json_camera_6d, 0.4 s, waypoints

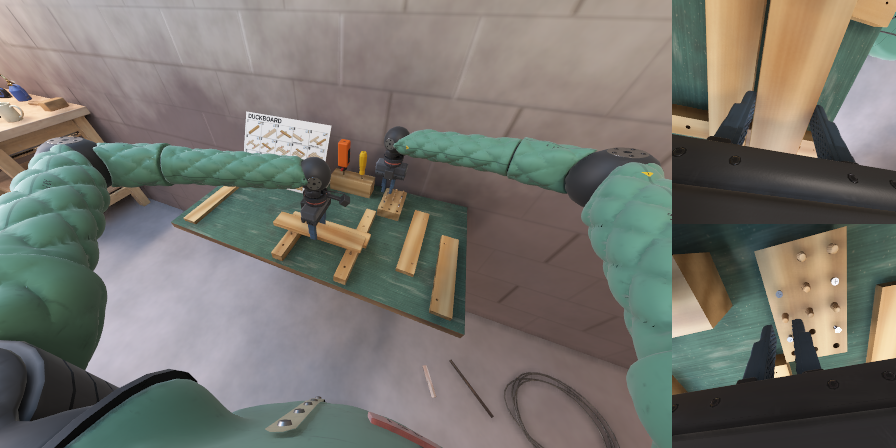R 208 -140 912, 0 70 72, 92 28 -27, 19. L -58 16 731, -1 69 72, -38 67 -64, 57. Base. Head 11 45. Camera 641, 0 -70 -72
{"right": {"position": [0.208, -0.140, 0.912], "rotation": [0.392, -0.661, 0.640, 0.920, 0.280, -0.274], "gripper": 0.019}, "left": {"position": [-0.058, 0.016, 0.731], "rotation": [0.926, 0.276, -0.259, -0.378, 0.666, -0.643], "gripper": 0.057}, "base": [0.000, 0.000, 0.000], "head": [0.184, 0.790]}

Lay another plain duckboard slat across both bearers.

{"right": {"position": [0.208, -0.140, 0.912], "rotation": [0.392, -0.661, 0.640, 0.920, 0.280, -0.274], "gripper": 0.019}, "left": {"position": [-0.057, 0.023, 0.736], "rotation": [0.920, 0.283, -0.270, -0.391, 0.659, -0.642], "gripper": 0.048}, "base": [0.000, 0.000, 0.000], "head": [0.183, 0.790]}
